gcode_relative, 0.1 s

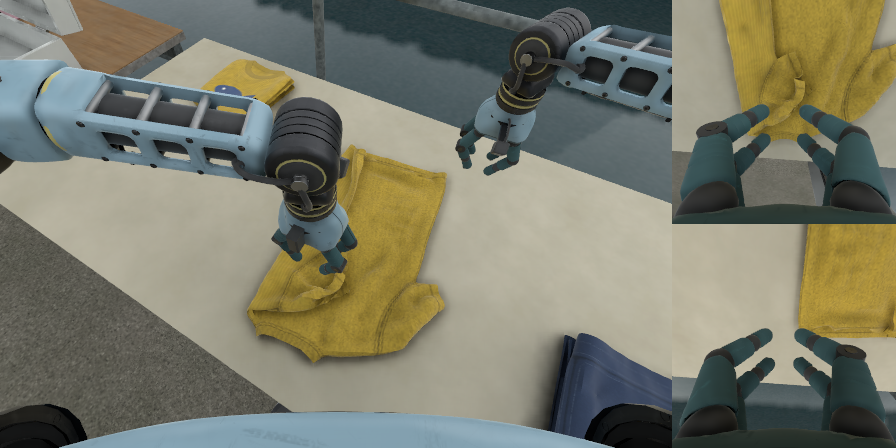R 549 -272 137, 9 -2 -100, 38 93 2, 22, tips 19 -19 131, 19 19 131, -19 19 131, -19 -19 131. L 349 29 144, 4 1 -100, -45 -89 -3, 30, tips 19 24 131, 19 -23 131, -19 -23 131, -19 23 131. Base. Head 0 57. Camera 124 -2 574, 54 0 -84, 0 -100 0

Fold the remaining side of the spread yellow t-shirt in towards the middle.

T1 G91 G1 X5.6 Y4.2 Z-8.2 A-0.2 B0.5 C0.2 S23.1
T2 G91 G1 X-8.3 Y-17.8 Z-6.8 A0.1 B0.6 C-0.7 S32.0
